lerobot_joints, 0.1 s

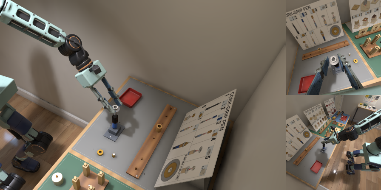R joints -6 16 19 114 -70 32 -87, 608 118 186, 68 -16 -71, -24 -97 -1, 36. Torso joints 262. Base. Camera 828 -483 963, -12 66 -74, 95 29 11
{"j1.pos": -6.5, "j2.pos": 15.6, "j3.pos": 19.0, "j4.pos": 113.7, "j5.pos": -70.0, "j6.pos": 31.9, "j7.pos": -86.7, "grip.pos": 26, "t1.pos": 262.2, "forward.pos": 0.0, "left.pos": 0.0, "turn_left.pos": 0.0}

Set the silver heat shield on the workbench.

{"j1.pos": -6.4, "j2.pos": 15.5, "j3.pos": 19.0, "j4.pos": 113.6, "j5.pos": -69.8, "j6.pos": 32.0, "j7.pos": -87.0, "grip.pos": 20, "t1.pos": 262.2, "forward.pos": 0.1, "left.pos": 0.0, "turn_left.pos": 0.0}
